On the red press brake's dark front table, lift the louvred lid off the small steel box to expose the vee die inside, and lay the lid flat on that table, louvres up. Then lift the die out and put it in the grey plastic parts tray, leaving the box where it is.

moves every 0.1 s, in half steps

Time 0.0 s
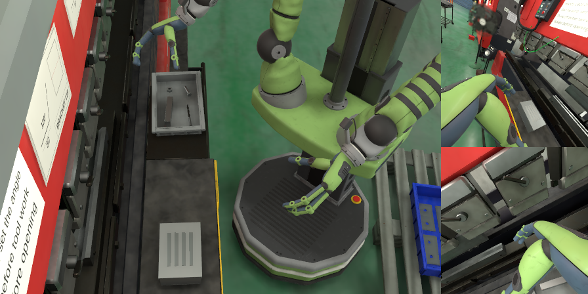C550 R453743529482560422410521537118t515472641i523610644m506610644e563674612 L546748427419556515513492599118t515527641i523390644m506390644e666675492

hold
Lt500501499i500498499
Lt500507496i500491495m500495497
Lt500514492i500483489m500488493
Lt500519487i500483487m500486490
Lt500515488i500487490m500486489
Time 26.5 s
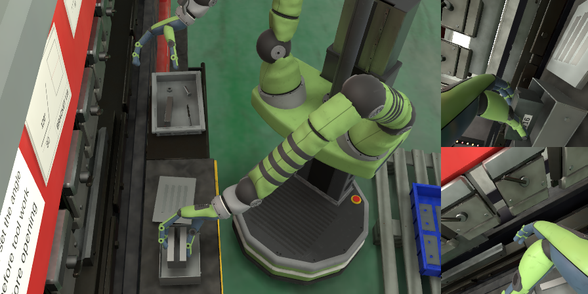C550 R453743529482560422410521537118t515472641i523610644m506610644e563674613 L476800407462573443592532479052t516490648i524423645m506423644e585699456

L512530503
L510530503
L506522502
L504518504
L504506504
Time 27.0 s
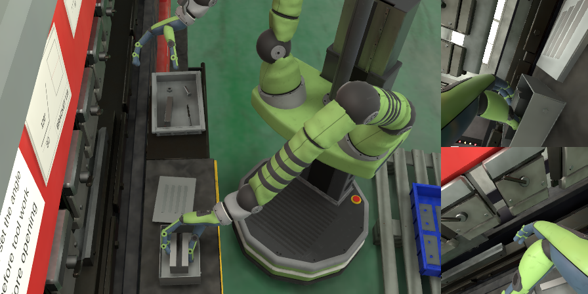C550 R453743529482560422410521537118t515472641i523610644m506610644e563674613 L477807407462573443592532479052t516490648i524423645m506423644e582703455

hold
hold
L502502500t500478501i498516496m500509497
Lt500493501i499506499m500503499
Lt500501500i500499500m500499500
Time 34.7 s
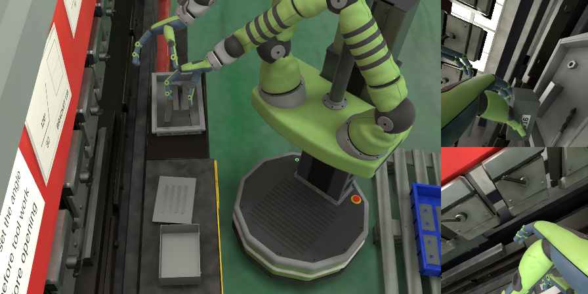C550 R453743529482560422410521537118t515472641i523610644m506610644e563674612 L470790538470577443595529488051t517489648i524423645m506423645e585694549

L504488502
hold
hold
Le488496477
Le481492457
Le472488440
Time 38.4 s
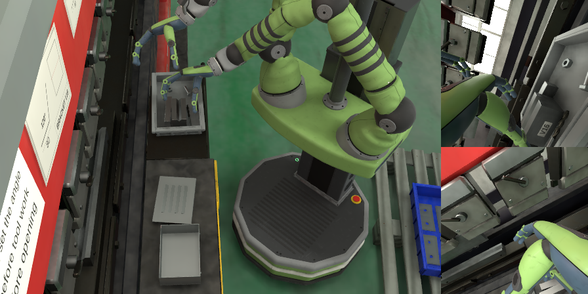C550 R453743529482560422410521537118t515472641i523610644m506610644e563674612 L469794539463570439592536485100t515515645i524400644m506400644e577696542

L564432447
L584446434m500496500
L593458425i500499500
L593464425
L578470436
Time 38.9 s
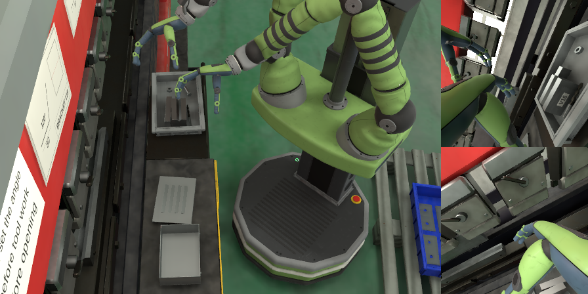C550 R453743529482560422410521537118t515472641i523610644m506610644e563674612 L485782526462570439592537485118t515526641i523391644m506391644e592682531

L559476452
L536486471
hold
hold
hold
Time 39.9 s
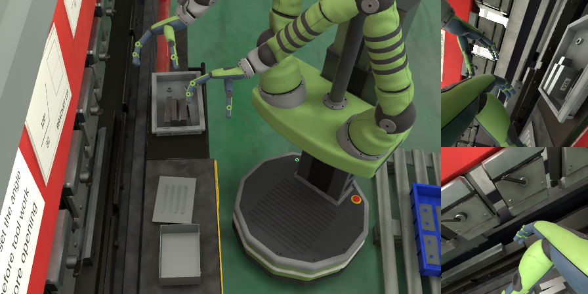C550 R453743529482560422410521537118t515472641i523610644m506610644e563674612 L493779520463570439592536486118t515526641i523391644m506391644e599678526

hold
hold
hold
hold
hold
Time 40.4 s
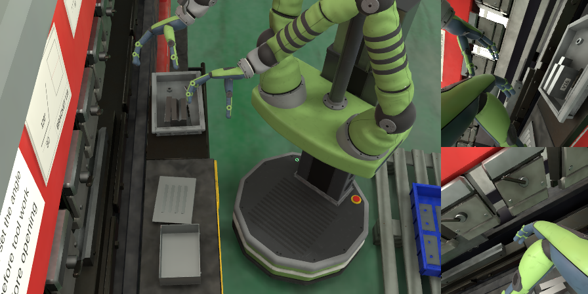C550 R453743529482560422410521537118t515472641i523610644m506610644e563674612 L493779520463570439592536486118t515526641i523391644m506391644e599678526

done
